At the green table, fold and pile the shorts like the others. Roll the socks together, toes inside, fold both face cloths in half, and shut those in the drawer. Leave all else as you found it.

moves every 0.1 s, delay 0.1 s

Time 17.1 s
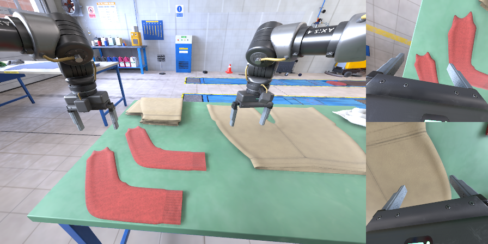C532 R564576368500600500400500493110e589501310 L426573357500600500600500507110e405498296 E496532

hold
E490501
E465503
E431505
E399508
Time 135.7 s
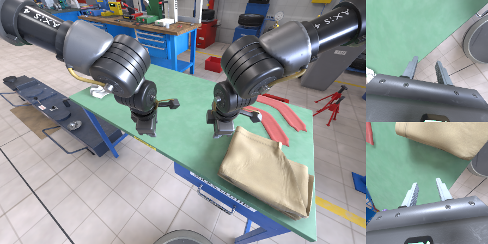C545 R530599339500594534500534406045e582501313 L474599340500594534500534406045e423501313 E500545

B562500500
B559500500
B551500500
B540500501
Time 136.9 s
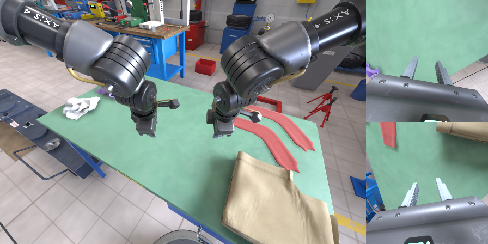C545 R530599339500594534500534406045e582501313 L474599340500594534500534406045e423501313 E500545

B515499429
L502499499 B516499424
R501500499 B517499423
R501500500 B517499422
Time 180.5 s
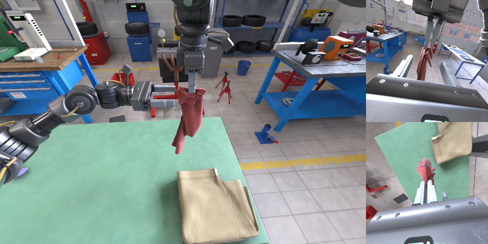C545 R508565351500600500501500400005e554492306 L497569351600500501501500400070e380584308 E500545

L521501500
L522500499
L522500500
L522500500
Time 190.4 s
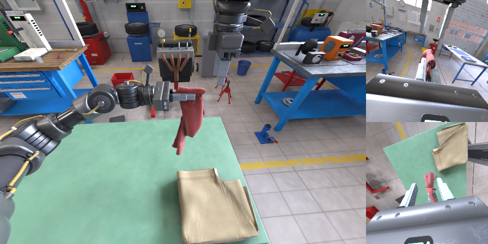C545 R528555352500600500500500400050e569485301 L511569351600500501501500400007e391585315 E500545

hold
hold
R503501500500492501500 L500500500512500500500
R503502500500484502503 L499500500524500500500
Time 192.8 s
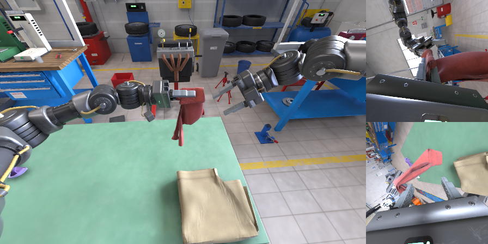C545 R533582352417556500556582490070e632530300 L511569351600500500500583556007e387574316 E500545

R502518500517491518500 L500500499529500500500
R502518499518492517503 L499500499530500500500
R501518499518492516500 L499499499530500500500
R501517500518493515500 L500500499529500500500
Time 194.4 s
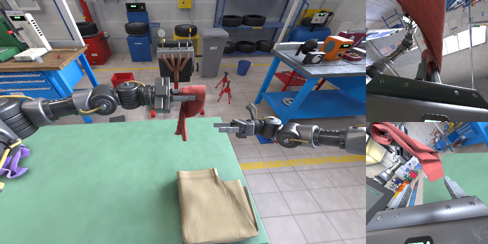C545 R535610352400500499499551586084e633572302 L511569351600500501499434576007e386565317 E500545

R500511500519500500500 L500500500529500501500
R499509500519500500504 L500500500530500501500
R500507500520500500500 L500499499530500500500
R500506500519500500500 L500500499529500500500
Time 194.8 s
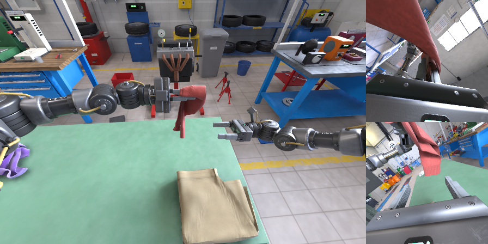C545 R535614352400500499499525597088e631573303 L511569351600500501500409542007e386563317 E500545

R500504500516500500500 L500500499524500500500e503488502
R500502499513500500500e497497504 L501500499519501500500e506468505
R500500500511500500500 L502500499516501500500e516446508
R500500500509500500500 L500499500514500500500e520443507
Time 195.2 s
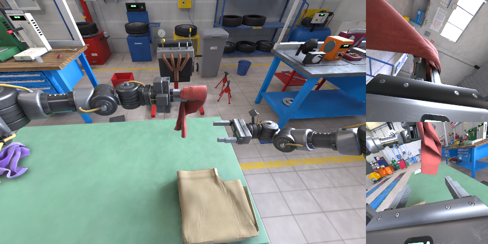C545 R536615352400500499499504600088e631572305 L512569351600500500500401514007e389550319 E500545

L498499501508499500500
Le505489501
hold
L499500500
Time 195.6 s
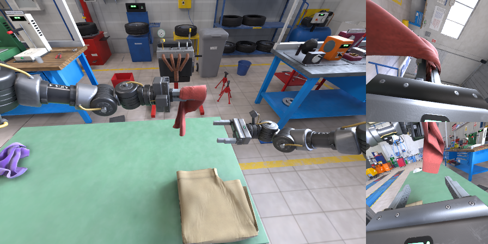C545 R535615352400500499499500600088e630572305 L511569351600500501500400507007e392541320 E500545

hold
hold
hold
L501500499
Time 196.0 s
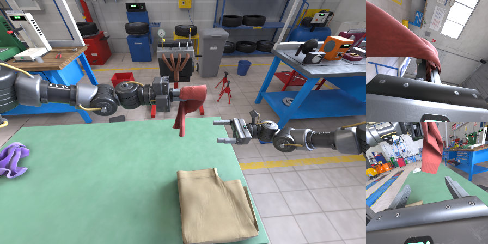C545 R535615352400500499499500600088e630572305 L511569351600500501500400507007e392541320 E500545

R500500500
hold
hold
hold
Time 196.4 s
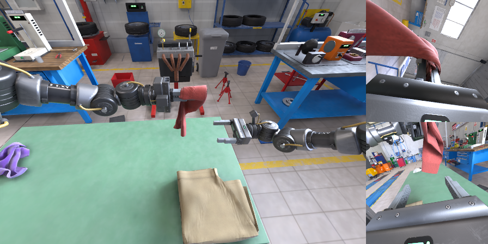C545 R536615352400500499499500600088e630572305 L511569351600500501500400507007e393541320 E500545

hold
hold
hold
hold
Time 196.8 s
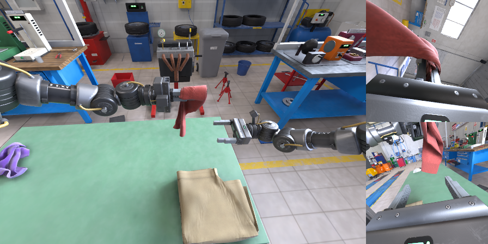C545 R536615352400500499499500600088e630572305 L511569351600500501500400507007e393541320 E500545

hold
hold
R496499500500497500500 L500500496500504500500
R493498501500493500500 L500500493500507501500
R490498501500491500500 L500500491499509501500
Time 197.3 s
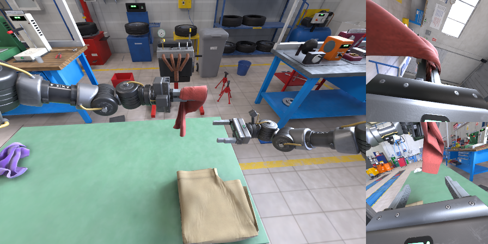C545 R534615352400500495495500600088e628573307 L511569350600501496501400508007e393542321 E500545

R490498502500491500500 L499500491499509500500
R490498501500491500500 L499500491499509500500
R491497501500491500500 L500499491499509500500
R491497501500491500500 L500499491499509501500
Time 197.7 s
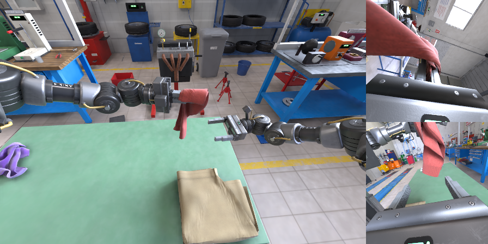C545 R531614352401500483484500599088e624574310 L511569346599501485502400509007e394542321 E500545

R491498501500492500500 L500500491499509501500
R490498501500492500500 L499500491499509500500
R491498501500491500500 L499501491499509500500
R491497501500491500500 L499500491499509501500
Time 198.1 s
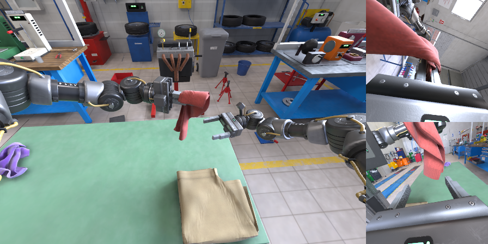C545 R527613353405500470470501595088e616577315 L511569342596501471504401511007e396544323 E500545

R491498501500491500500 L500499491499509501500
R491497502500491500500 L500499491499509500500
R491498502500491500500 L499500491500509500500
R491498502500492500500 L499501492499509500500
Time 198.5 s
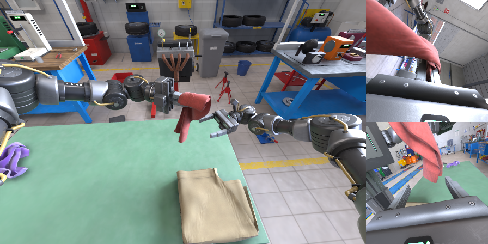C545 R523612354409500458458501591088e608581319 L510569339591501459506401512007e399546324 E500545

R491498501500492500497 L499500492499508501500
R491497501500491500500 L499500491499508501500
R491497501500491500500 L499499491499509500500
R491497501500491500500 L499500491499509500500
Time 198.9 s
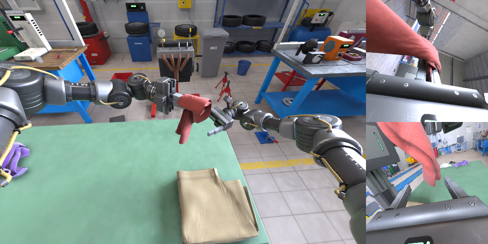C545 R519611355415500447447501585085e599584322 L510569335585501448508401513007e402548325 E500545

R491498502500491500500 L499500492499509501500
R492498502501491500500 L499500491499509501500
R492498501500492500500 L499500492499508500500
R495498501500495500500 L499499494500506500500
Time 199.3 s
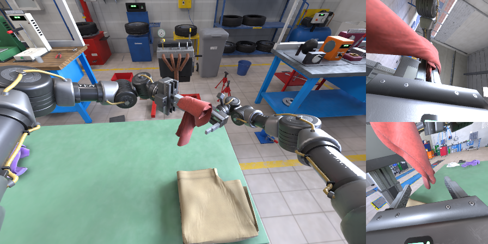C545 R516610355423500437437501577085e588586324 L510569332578500438511402514007e405551327 E500545

hold
hold
hold
hold
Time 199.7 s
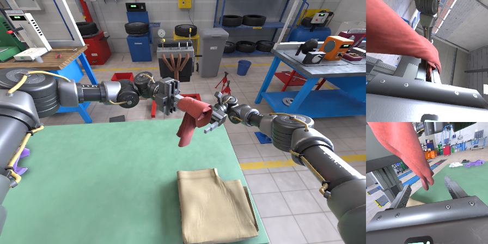C545 R515610355424500435435500576085e586586325 L510569332577500436511401513007e406551327 E500545

hold
hold
hold
R500500499
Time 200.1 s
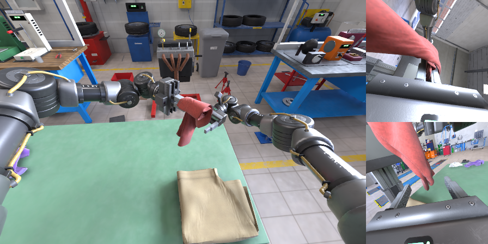C545 R516610355424500435435500576085e586586325 L510569331577500436511401513007e406551327 E500545

hold
hold
hold
hold
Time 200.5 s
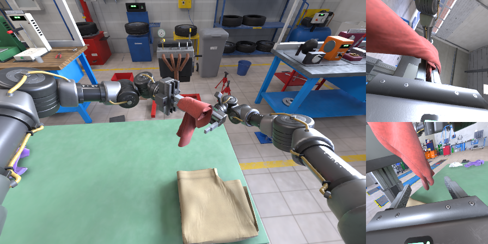C545 R515610355424500435435500576085e587586325 L510569331577500436511401513007e406551327 E500545

hold
hold
R492500493
R484500486
R480499483
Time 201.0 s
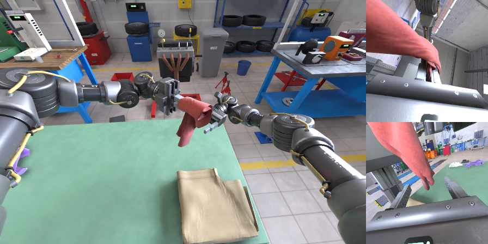C545 R513610353424500435435500576085e588585324 L510569331577500436511401513007e406551327 E500545

R480499483
R480499483
R480500483
R481500483
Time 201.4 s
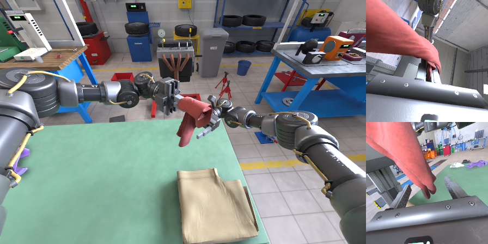C545 R505610347424500435435500576085e588582325 L510569332577500436511401513007e406551327 E500545

R480499483
R480499483
R481500484
R489500490
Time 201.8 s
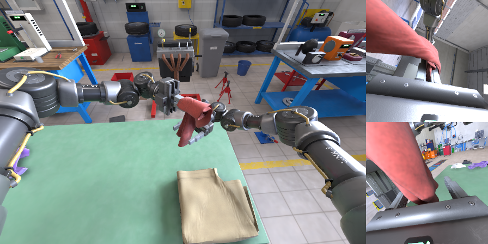C545 R497610340424500435435500576085e587579327 L510569332577500436511401513007e406551327 E500545

hold
hold
R501500501500500500480
hold
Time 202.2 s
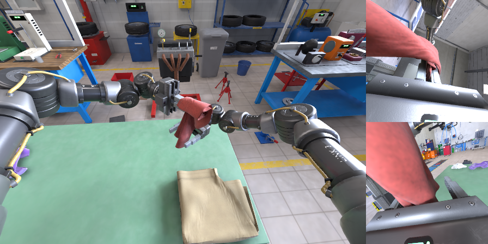C545 R495610338424500435435500576085e587579327 L510569331577500436511401513007e406551327 E500545

hold
hold
R500499499500500500483
hold
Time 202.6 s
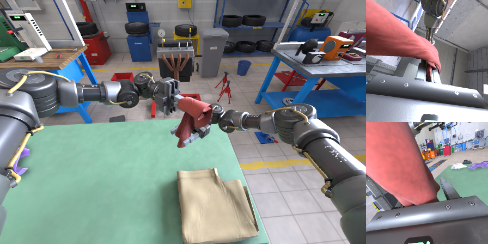C545 R495610338424500435435500576065e587579327 L510569332577500436511401513007e406551327 E500545

R500500500
hold
hold
hold
R500500499500500500484
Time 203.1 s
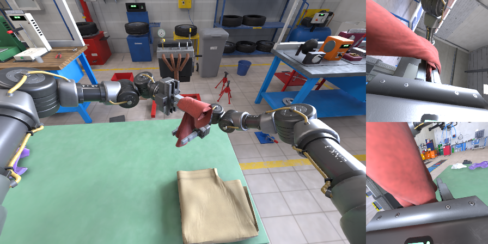C545 R495610338424500435435501576048e587579327 L510569331577500436511401513007e406551327 E500545

hold
hold
hold
hold
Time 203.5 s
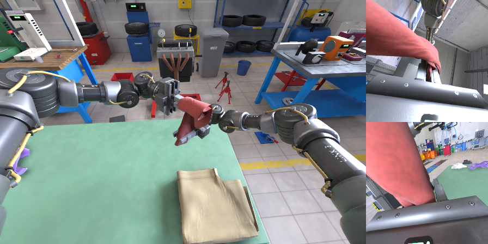C545 R495610338424500435435501576032e587579327 L510569332577500436511401513007e406551327 E500545

hold
R500499500500500500486
hold
hold
R500500500
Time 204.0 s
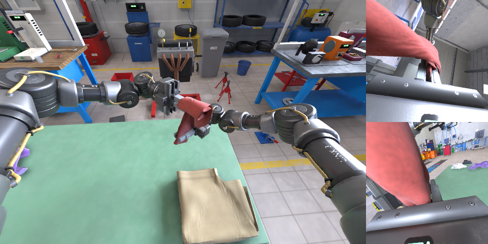C545 R495610338424500435435501576018e587579327 L510569332577500436511401513007e406551327 E500545

R500500500500500500482
hold
hold
hold
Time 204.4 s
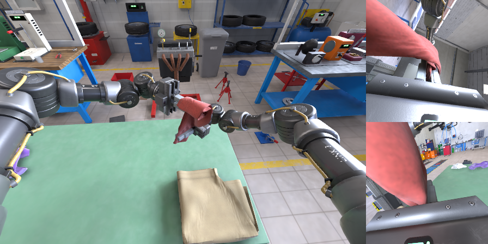C545 R495610338424500435435501576004e587579327 L510569332577500436511401513007e406551327 E500545

hold
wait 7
R499500500
hold
hold
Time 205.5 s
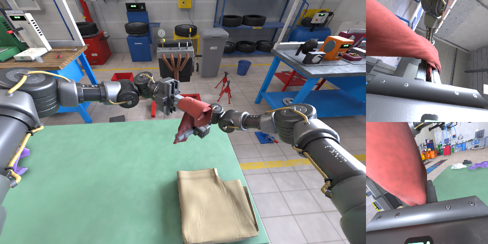C545 R495610338424500435435501576004e586579327 L510569332577500436511401513007e406551327 E500545

hold
R501499502499505500500 L501500504500495500500
R502499505498509500500 L501500508501491500500
R503498506498511499500 L501500510502489500500
R502498505498511499500 L502500509502489500500
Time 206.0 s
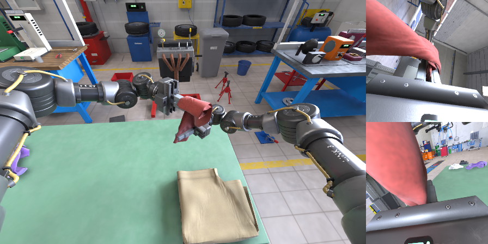C545 R495610339419499441441502581004e591577326 L510569334582500442510401513007e403549326 E500545

R503499506498511499500 L502500510501489500500
R502499506498511499500 L501500511501489500500e493490497
R503499507498511499500 L501500511501489500500
R503499507498511499500 L501500510501489500500
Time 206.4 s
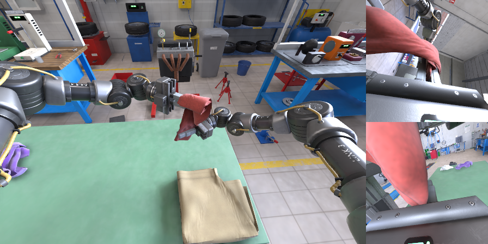C545 R496609342411499455455505589004e597574325 L511569338590501456507401513007e400545324 E500545

R503499506498511499500 L501500510501490499500
R502499505498511499500 L501500510502490499500
R503499506498511499500 L501500511502489500500
R503499507498511499500 L501500511501489500500
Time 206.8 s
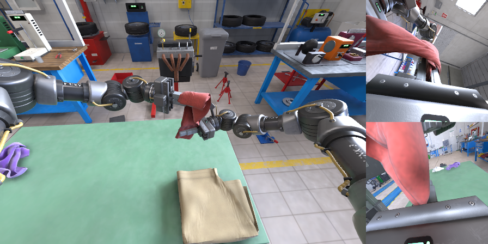C545 R497609344405499469469508595004e603572323 L511569342595500470504401513007e397544323 E500545

R503498506498511500500 L500500510501489500500
R503499506498511500500 L500500510501489500500
R504499506498511499500 L500499510502489500500
R504499506498511499500 L500499511502489500500
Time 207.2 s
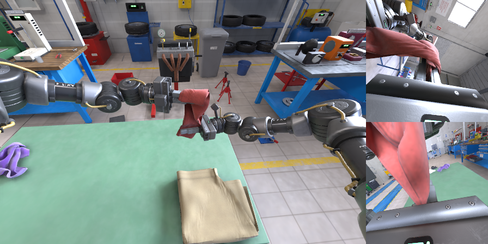C545 R498608347401499484484511598004e608570321 L511569347599501485502401512007e394542321 E500545

R504499506498511499500e514502492 L500499511501489499500
R503499505497511499500 L500500510501490499500
R503498497491507499500 L500500506501494500500
R501496488485503500500
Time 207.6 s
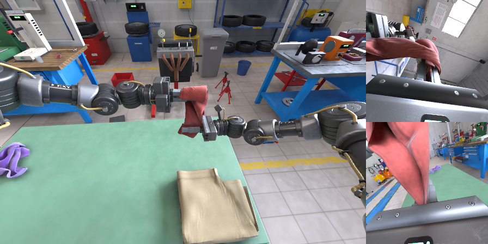C545 R500608349400500499499516599004e613571318 L511569351600500500500401511007e392542320 E500545

R500494480481500500500
R500492477480500500500
R500489477480500500500
R500488477480500500500
